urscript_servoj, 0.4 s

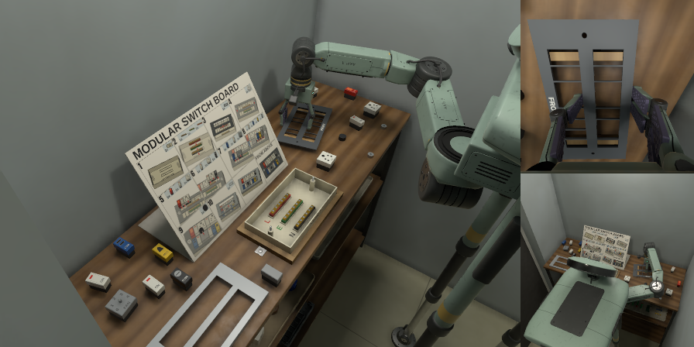R joints 69 99 -84 96 -81 95 -77, 720 -179 828, 0 0 -100, 97 26 0, 76. Torso joints 559. Base. Camera 235 741 1566, 41 -60 -69, -82 -57 1
servoj([1.1993, 1.7235, -1.4646, 1.6794, -1.4105, 1.6564, -1.3364])
rq_move(94)
set_torso([0.559])
set_base([0.000, 0.000, 0.0000])

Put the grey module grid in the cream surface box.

servoj([1.2107, 1.7767, -1.4039, 1.6876, -1.3478, 1.7067, -1.3223])
rq_move(118)
